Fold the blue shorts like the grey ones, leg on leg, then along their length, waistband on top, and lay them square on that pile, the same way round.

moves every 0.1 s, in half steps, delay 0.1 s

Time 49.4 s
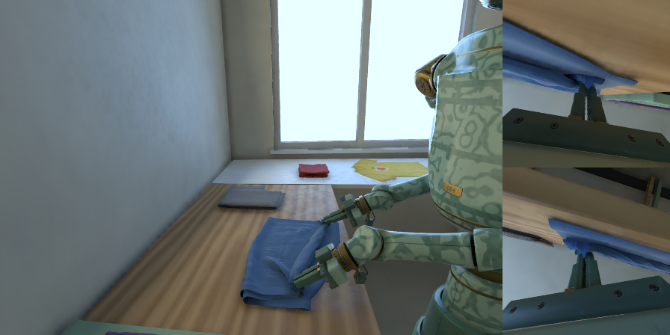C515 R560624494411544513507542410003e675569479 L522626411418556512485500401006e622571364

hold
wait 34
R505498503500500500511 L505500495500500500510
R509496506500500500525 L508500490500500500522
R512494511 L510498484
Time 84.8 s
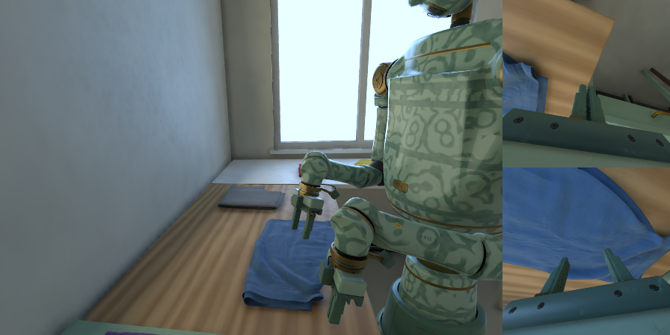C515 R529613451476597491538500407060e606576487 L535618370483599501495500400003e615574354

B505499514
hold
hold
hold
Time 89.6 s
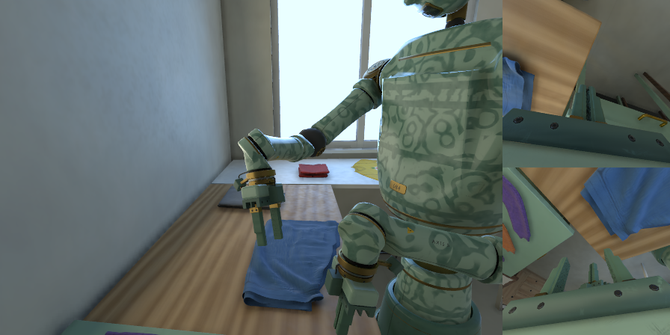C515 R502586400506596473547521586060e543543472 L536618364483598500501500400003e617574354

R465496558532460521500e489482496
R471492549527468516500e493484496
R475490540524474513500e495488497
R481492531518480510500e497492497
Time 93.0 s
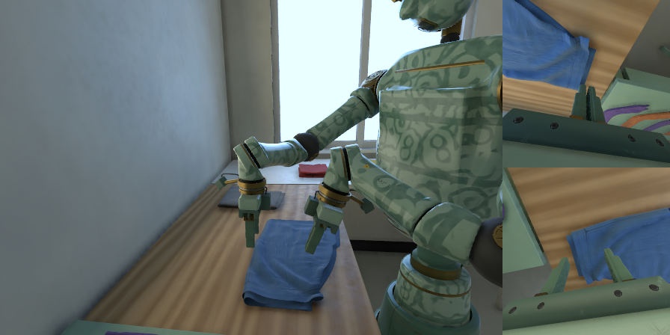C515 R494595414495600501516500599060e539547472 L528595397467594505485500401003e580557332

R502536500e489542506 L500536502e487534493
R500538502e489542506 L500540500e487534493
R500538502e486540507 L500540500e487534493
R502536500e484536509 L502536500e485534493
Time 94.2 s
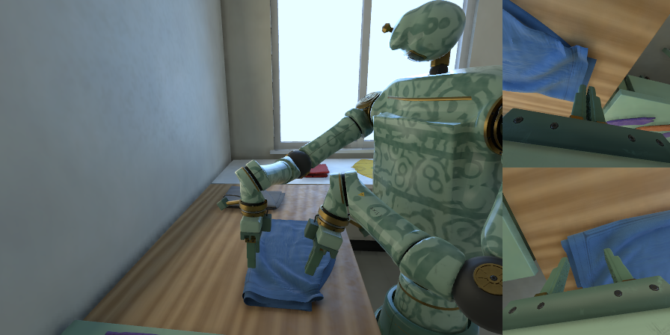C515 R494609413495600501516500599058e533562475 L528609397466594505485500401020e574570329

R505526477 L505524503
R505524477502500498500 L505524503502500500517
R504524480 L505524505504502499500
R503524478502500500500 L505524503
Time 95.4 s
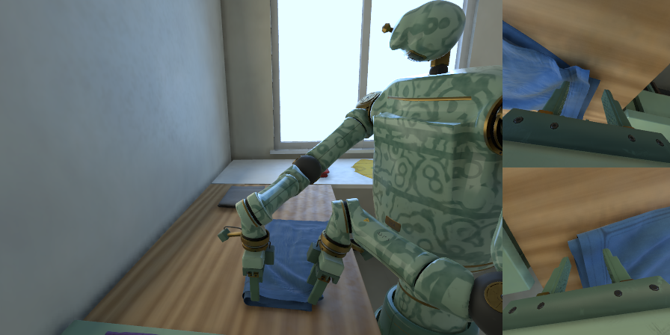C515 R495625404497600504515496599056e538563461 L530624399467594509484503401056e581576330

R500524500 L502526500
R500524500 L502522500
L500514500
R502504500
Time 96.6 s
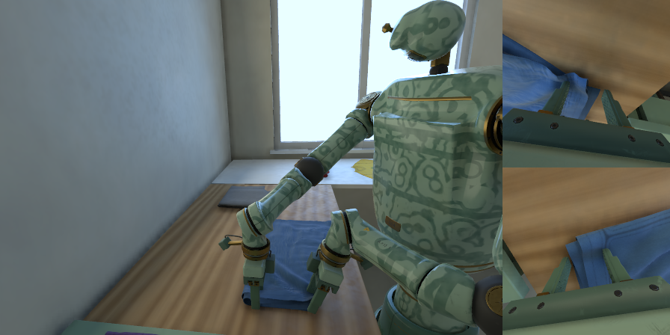C515 R495630404497600504515496599056e539564460 L530630399467594509484504401056e583578330

R500502500 L500502500
L500502500
L500504500
hold
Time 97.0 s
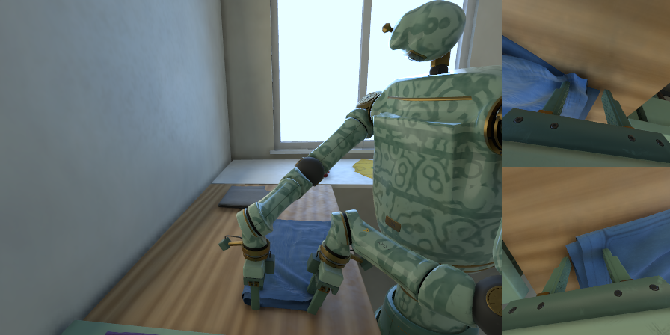C515 R495631404497600504515496599056e539564459 L530631399467594509484504401056e583578330

R500504500 L500502502
hold
R502502500500500500500
hold
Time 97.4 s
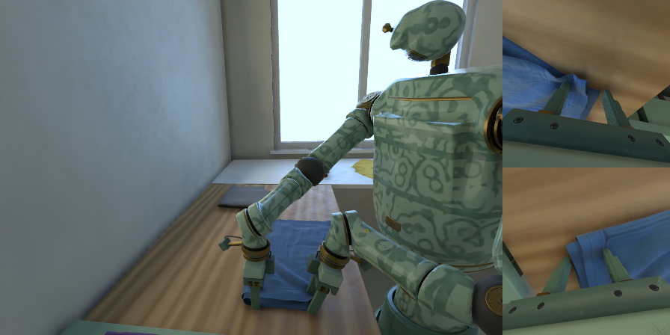C515 R495631404497600504515496599056e539564459 L529631399467594509484504401056e583578331

L498502500
hold
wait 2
R500502500
R496502499 L495500497
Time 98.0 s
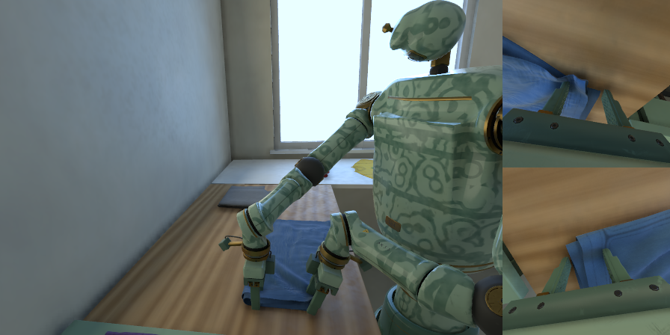C515 R495631404497600505515496599056e539564459 L529631399467594509484504401056e583578331

R493502496 L491502496
R491502496 L489502496
R489502496 L489500494
R489502494 L489500494
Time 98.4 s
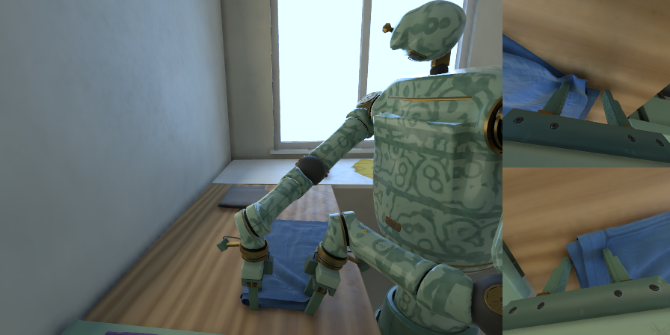C515 R493631404497600505515496599056e540563457 L528631398467594509484504401056e582578331

R489502494 L491500494
R491502494 L491500496
R489502496 L489500496
R489500496 L489500496
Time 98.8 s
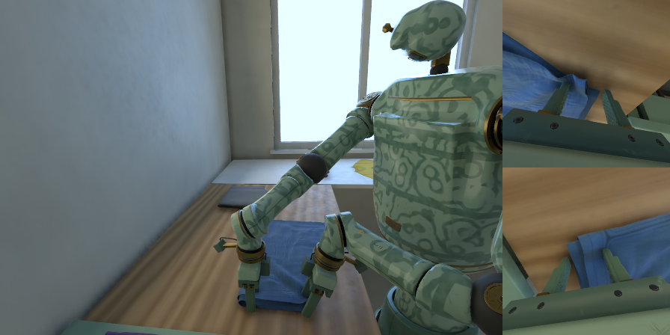C515 R492631403497600505515495599056e540560454 L526631397467594509484504401056e582577330

R491502494 L491500496
hold
L498500500
hold
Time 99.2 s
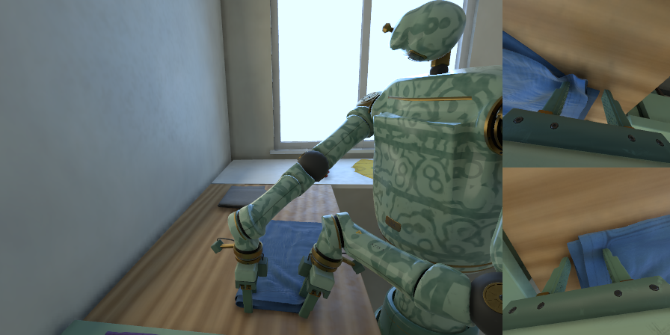C515 R490631402497600505515496599056e540557450 L524631397467594509484504401056e581577330

hold
L498500500500500498500
R498502500500500502500 L498502502501506494500
R498502500499500504500 L496504501502510492500
R498504500501500504500 L498504502500512490500
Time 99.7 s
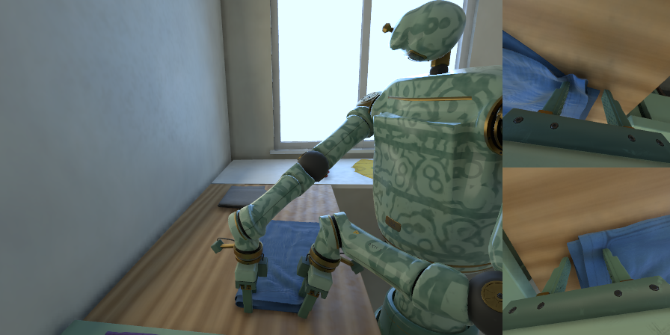C515 R490631402497600505515495599056e540558450 L524631397469595510482505402056e580576331

L498504502500512490500
R498504500503500503500 L498504502500512490500
R500504500503498503496 L497504503502512492496
R500504502 L499502504501508494500
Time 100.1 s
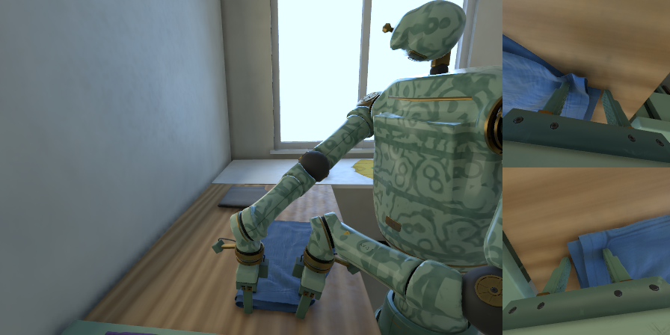C515 R490631402494599508515493599053e541557449 L523632397478597514472507404053e578574331

R500504502500500500495 L501502504500502498494
R499504504 L501504504500500500500
R499504504500500500496 L501504504500500500497
R501504506 L501504506502500498500
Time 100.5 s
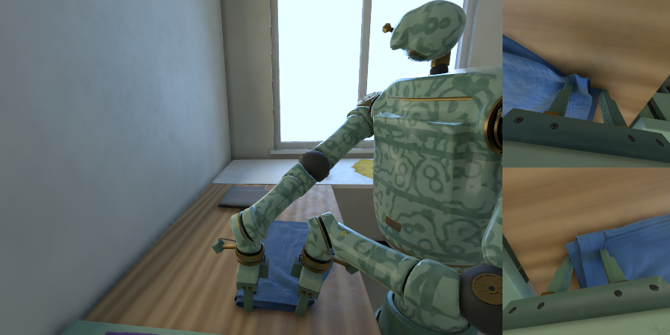C515 R490631403495599509515492599044e541557449 L523632398479597515471508405044e577574331

R501504506502500500496 L501504506502500498496
R499504506 L503504507
R499504504502500500496 L503504507502500500495
R501504506 L502504509504500499500
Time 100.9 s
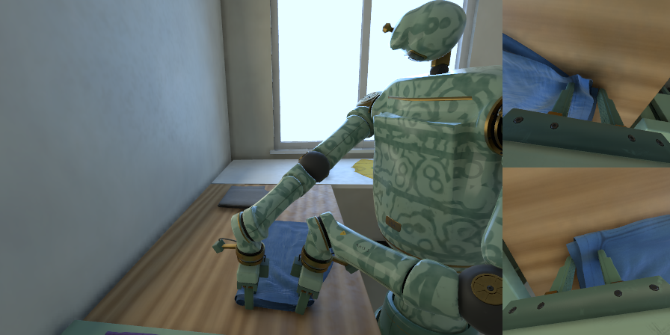C515 R490631404494599511515490598036e541558450 L523632399480597516471510405035e577574332

R501504506502502500496 L501504506504500499497
R500504508 L502504509
R499504506502500498495 L502504509502500498495
R499504506 L502504509504500499500
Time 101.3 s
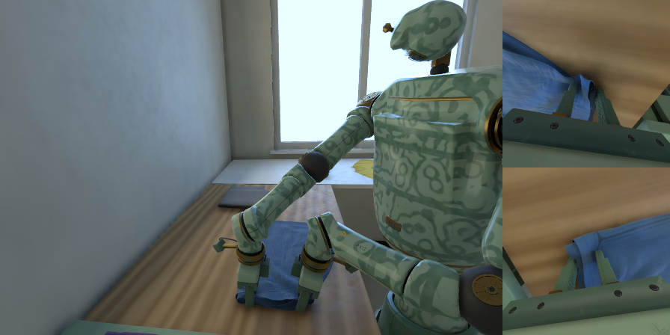C515 R490631405495599513515488598027e541558449 L524632400481596518471512405027e577575332

R501504506502500500496 L501504506504500499496
L503504507
R499504506502500500496 L503504507502500500496
R500504508 L503502507
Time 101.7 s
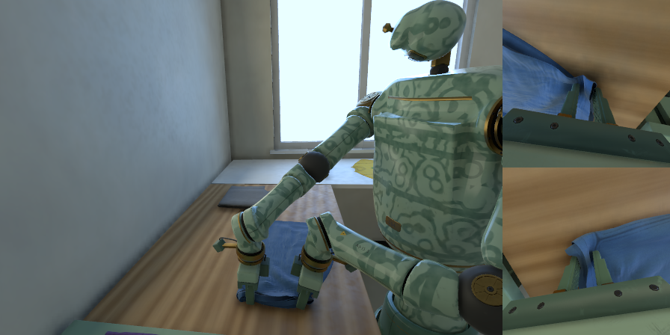C515 R491631406495599514515487598020e541558450 L524631401481596519472513405020e577575332

R501504506500500500495 L503502507502500498495
R501504506 L503504507502500498500
R499504506502500500496 L503504507502500498496
R500504508 L503504507
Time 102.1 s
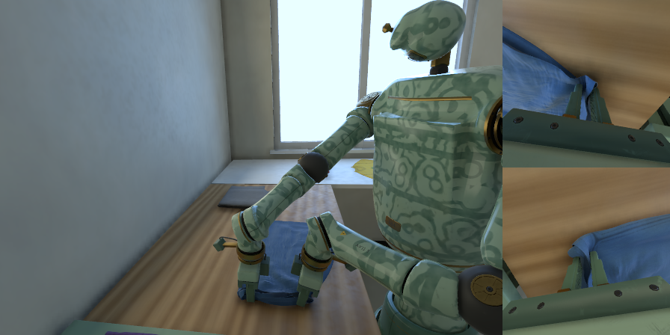C515 R491631407495599515515486598013e540559451 L524631402481596521472515405013e577575332

R501504506502500498495 L503504507502500500495
hold
R499504504 L502508502
L502508500
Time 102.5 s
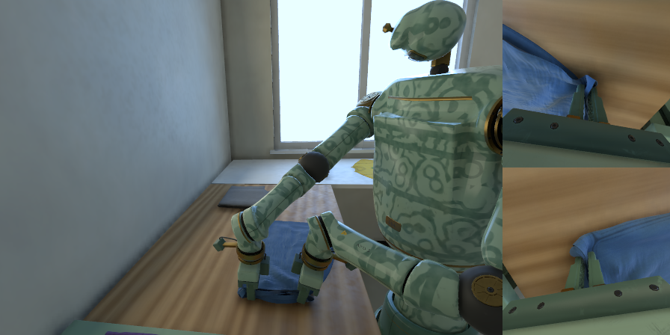C515 R491630407495599516515485598009e541558450 L524631402480596522472516405009e578575332

L502506500
hold
R499506504 L502506500
hold
R499504504
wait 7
R500506502
hold
L502506500
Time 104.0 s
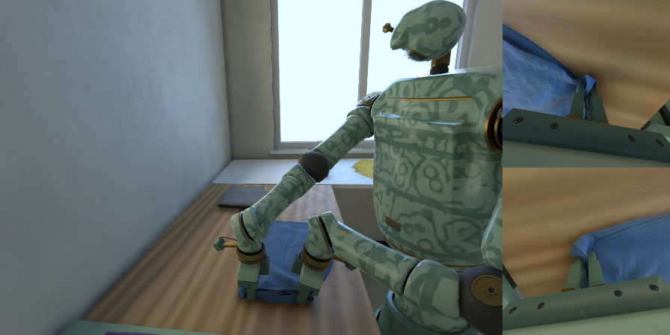C515 R491630407496599516515485598009e541558450 L524631402480596522472516405009e578575332

R499504504
hold
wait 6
R500506502
hold
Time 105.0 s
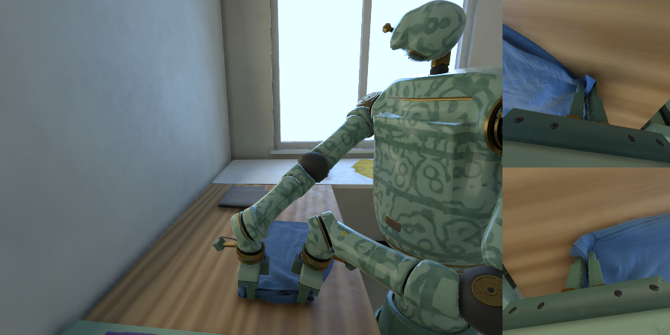C515 R491630407496599516515485598009e540558451 L524631402481596522472516405009e578575332

hold
R500504502
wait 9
R500506502
hold
R500504502
hold
hold
hold
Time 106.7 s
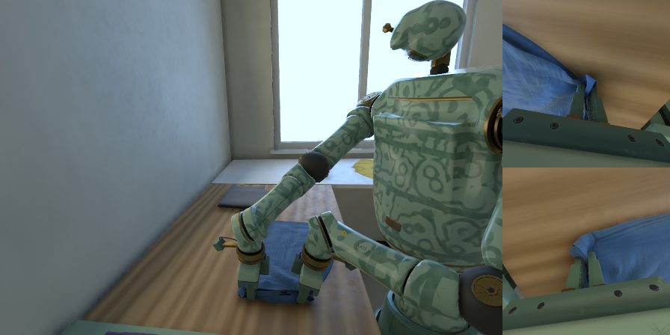C515 R491630407496599516515485598009e541558450 L524631402481596522472516405009e578575332

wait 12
R501498506498500502500 L503496505498498502500
R501488513496502501500 L504488509497496503500
R503482517496502501500 L506484511497494505500
R503478517496500501500 L506480511496494507500
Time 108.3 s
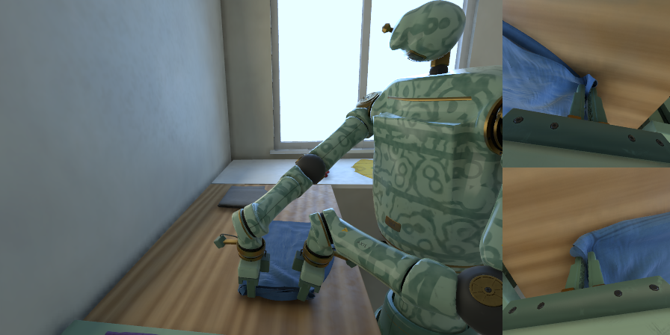C515 R491629409495599514515487598008e539561455 L525629403478596520473514405007e577575332

R504470521493500503500 L506470520496494511500
R504462529491500504500 L506462530493494515500
R505458536489500504500 L507458536492492517500
R504456538489500504500 L507456534492492517500
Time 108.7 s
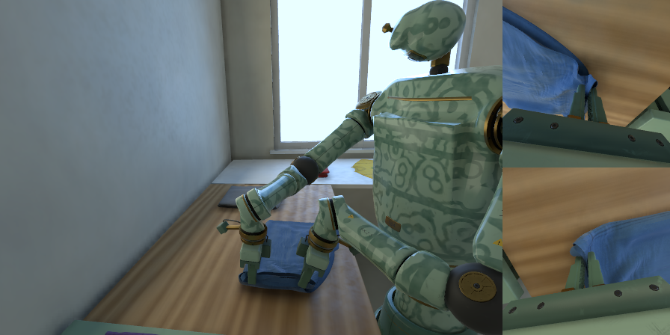C515 R492621415492599508515494599008e537567471 L526622409467593514477507403007e575576336

R505456536491500506500 L506456532493494515500
R505458534491500504500 L506458532493494515500
R504458531493500505500 L506460530493494513500
R504460528495500503500 L506462528494496511500
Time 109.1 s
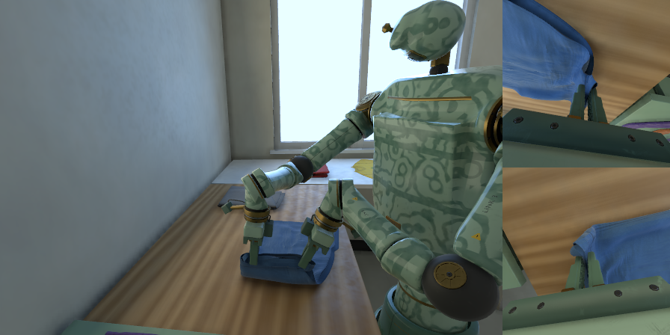C515 R493613421489599501515501599008e536568481 L527614415458590508481500402007e572576342

R505464526495500503500 L507462526496498509500
R503464525495500503500 L507464524496498509500
R503462525495500503500 L507464524496498509500e481494531
R503462525495500503500 L507462526496498509500
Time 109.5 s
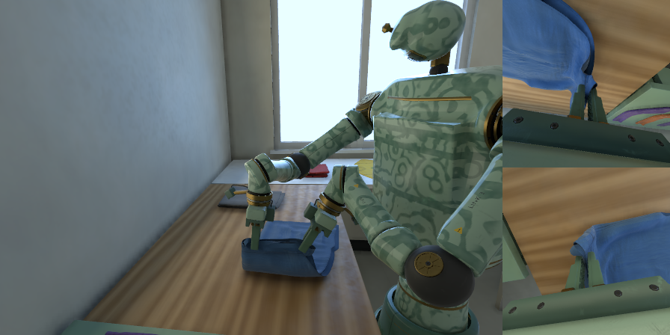C515 R495606426487599497515505599008e535567490 L528606421451587504483495402007e569577349

R502462527495502503500 L505462526496498509500
R503464525495502503500 L505466524496498507500
R501478515 L505478513
L503492505498500502500
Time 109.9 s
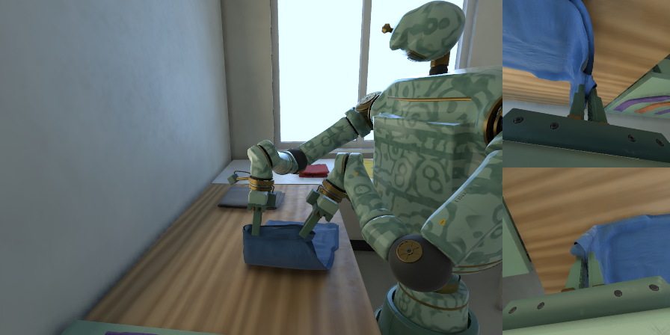C515 R496598431485599493516509598008e534565497 L529598426446584501484492402007e566576356

R498498502500500500500
hold
hold
hold
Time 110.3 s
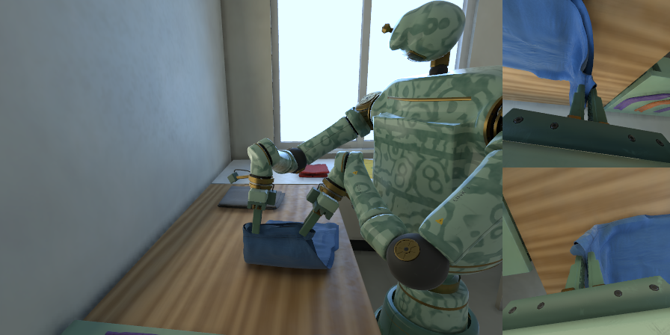C515 R496598432485599493515509598008e534565498 L529598426446584501484491402007e566576357

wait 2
B498496500
B495489500
R500498502500500502500 B492480500
B490473500
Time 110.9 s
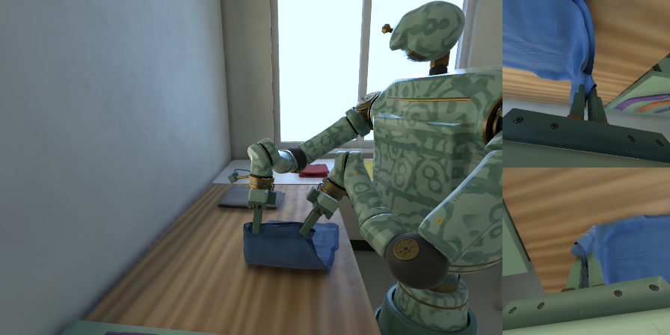C515 R496598433485599494515509598008e534565500 L529598427446584501484491402007e566576359

B487467500
B485462500
B483458500
B482456499
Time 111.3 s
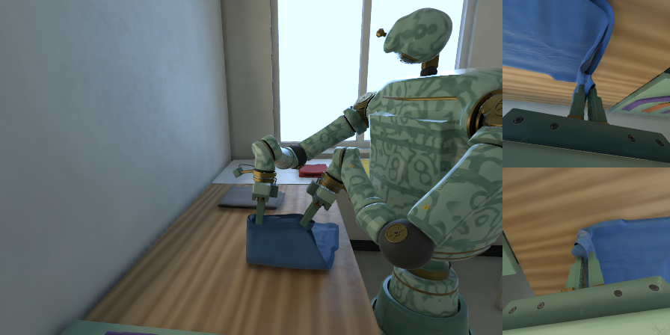C515 R500598450485599493515509598008e538565520 L532598444446584501484491402007e570576379

B482455499
B482456500
B483459500
B485462500
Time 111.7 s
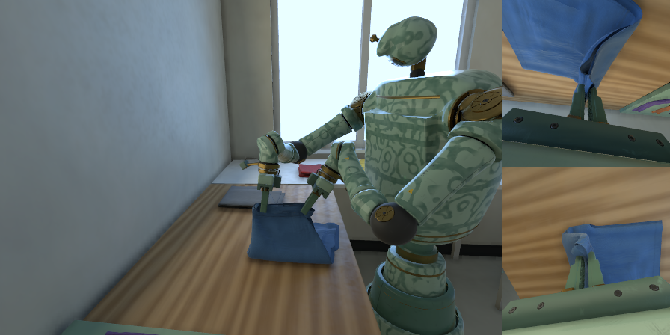C515 R503598468485599493515509598008e541565535 L536598463446584501484491402007e573576394

B488468500
B490474500
B493482500
B496489500
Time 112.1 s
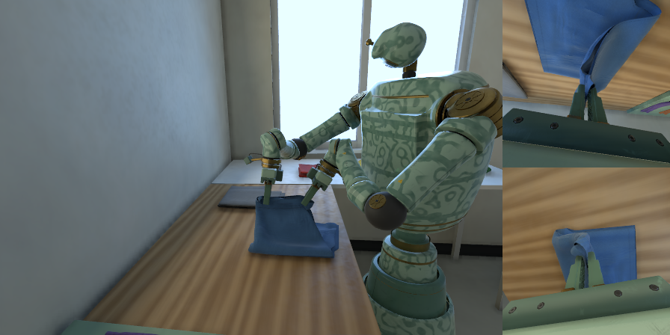C515 R506598484485599493515509598008e544565550 L539598478446584501484491402007e576576409

hold
hold
hold
hold
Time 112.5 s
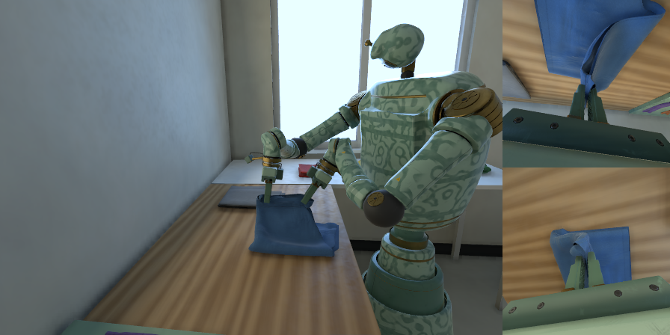C515 R506598486485599493515509598008e545565553 L539598480446584501484491402007e576576412

hold
R500500500500500500500
hold
R500498500
hold
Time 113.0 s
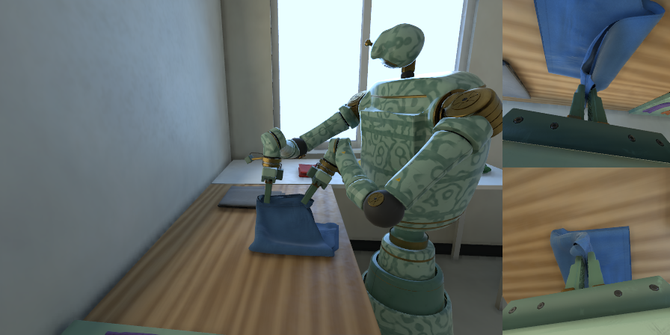C515 R506598486485599493515509598008e545565553 L539598480446584501484491402007e576576412

R500498500
R501500496 L501500496 B500499500
R499500494 L500500492 B499497500
R498498491 L500498490 B498495500
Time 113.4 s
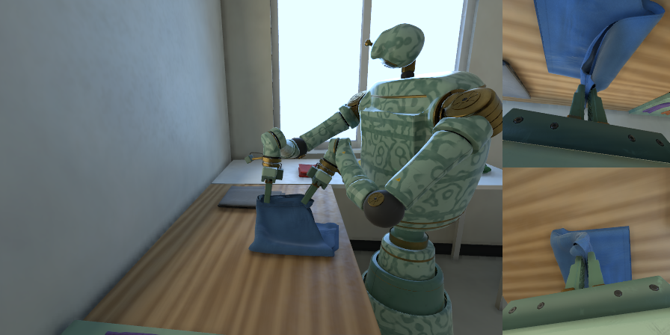C515 R506598486485599493515509598008e544565553 L539598480446584501484491402007e576576412

R498498489 L498498489 B498494500
R499498485 L499498485 B497492500
R496500479 L498498479 B497491500
R496500479 L498498479 B496490500
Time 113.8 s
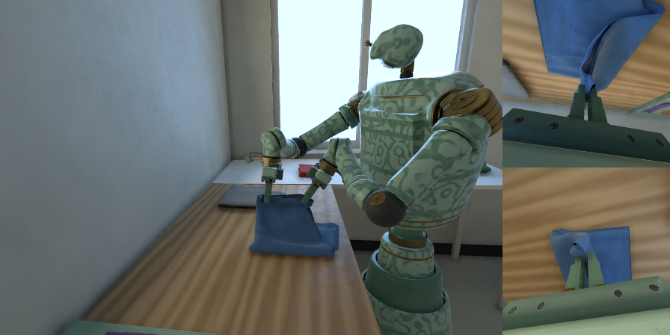C515 R506598486485599493515509598008e544564553 L539598480446584501484491402007e577575412

R497498477 L499498477 B496489500
R497498475 L499498475 B496487500
R498498473 L498498471 B495486500
R496500471 L496500471 B495486500
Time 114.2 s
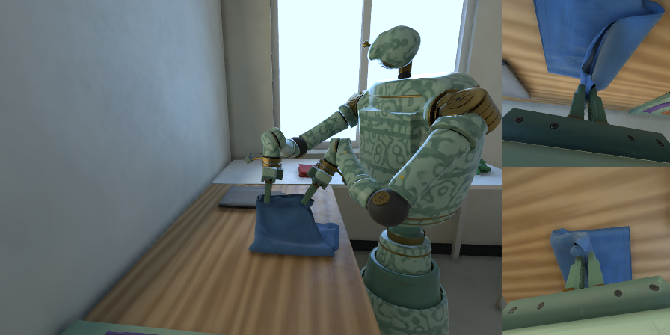C515 R506598486485599493515509598008e544564553 L539598480446584501484491402007e579575412

R496498469 L496498469 B495485500
R495498466 L497498467 B495485499
R494500468 L496500469 B494484499
R496500469 L496498469 B494484500
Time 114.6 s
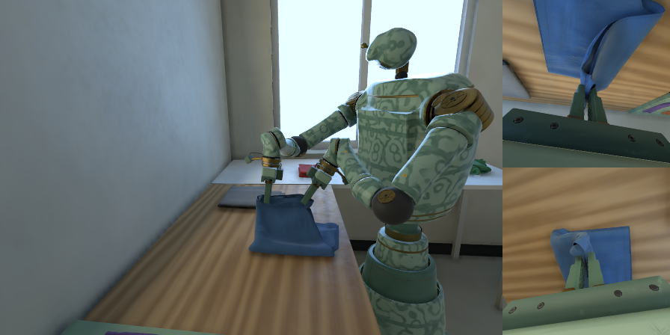C515 R506598486485599493515509598008e545562553 L539598480446584501484491402007e582574412

R496498469 L497498467 B494484500
R494498468 L496498469 B495485500
R494498468 L496500469 B495485500
R496498471 L496498471 B495486500
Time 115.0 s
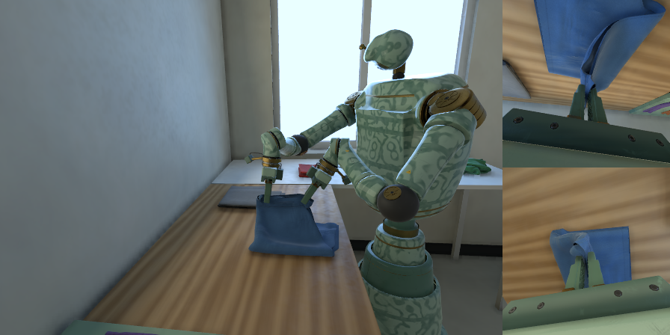C515 R506598486485599493515509598008e546560553 L539598481446584501484491402007e586572413

R498498473 L498498473 B495486500
R497498475 L498498473 B495487500
R497500477 L497500475 B496488500
R497500477 L499498477 B496490500
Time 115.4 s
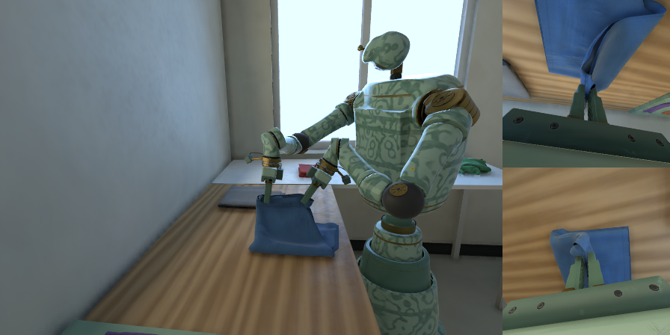C515 R506598487485599494515509598008e547559553 L539598481446584501484491402007e589571413

R498500481 L500498482 B497491500
R499498484 L499498484 B497492500
R499498487 L499498487 B498493500
R498498491 L500498490 B498495500
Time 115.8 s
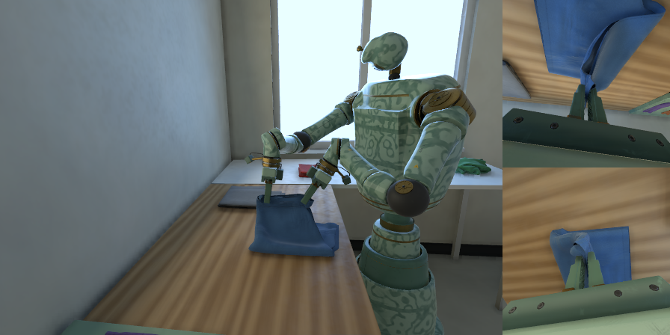C515 R506598486485599494515509598008e548558553 L539598481446584501484491402007e591570414

R499498494 L500500492 B499497500
R501498496 L501500496 B499498500
hold
R500500500
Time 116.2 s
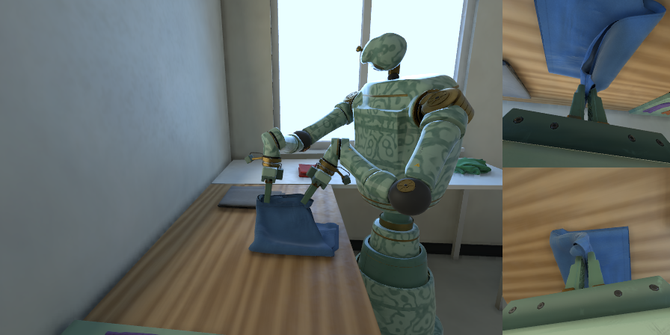C515 R506598487485599493515509598008e549557553 L539598481446584501484491402007e592569414

hold
hold
hold
hold
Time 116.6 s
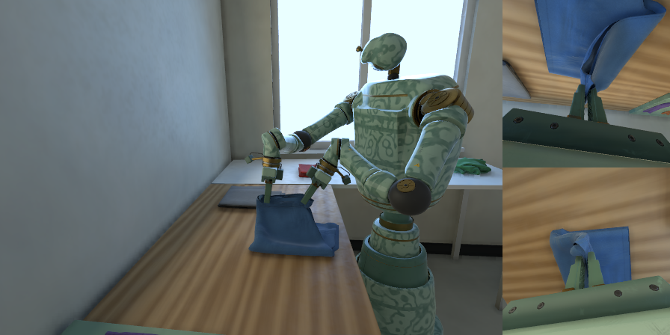C515 R506598487485599493515509598008e549557553 L539599481446584501484491402007e592569414

R503514515492500500500 L503514515492500500500
R506528528483500503500 L504528528483500503500
R507536536481500504500 L507534536481500504500
R507534536481500504500 L507534534481500504500
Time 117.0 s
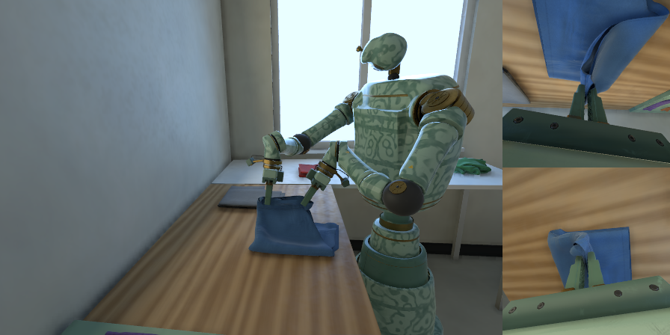C515 R507602490484598486515517597008e549561559 L539603485445583495484483403007e591572419

R507534532481502502500 L507534532481498502500
R507532532481502502500 L507532532481498502500
R507534534481500502500 L507532534479500502500
R507534534479500504500 L507534534479500504500
